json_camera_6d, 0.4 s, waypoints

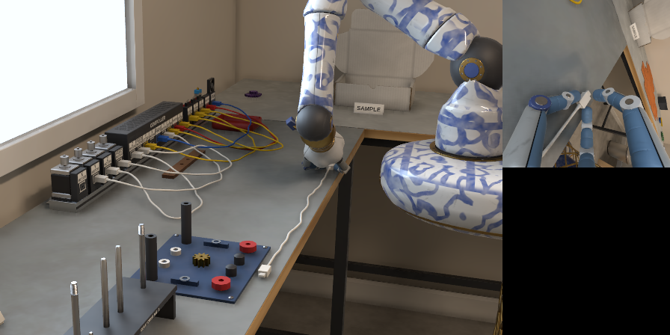R 182 -13 1714, 22 30 93, 92 -38 -9, 23, tips 0 -18 146, 17 10 147, -17 11 146. Base. Camera 527, 2 -95 -31
{"arm": {"position": [0.182, -0.013, 1.714], "rotation": [-0.328, -0.873, 0.362, 0.919, -0.384, -0.093], "gripper": 0.023, "thumb": [0.000, -0.018, 0.146], "index": [0.017, 0.010, 0.147], "middle": [-0.017, 0.011, 0.146]}, "base": [0.000, 0.000, 0.000]}

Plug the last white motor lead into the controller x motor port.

{"arm": {"position": [0.183, -0.009, 1.716], "rotation": [-0.331, -0.870, 0.366, 0.917, -0.388, -0.093], "gripper": 0.005, "thumb": [0.000, -0.011, 0.143], "index": [0.006, 0.003, 0.142], "middle": [-0.007, 0.004, 0.141]}, "base": [0.000, 0.000, 0.000]}
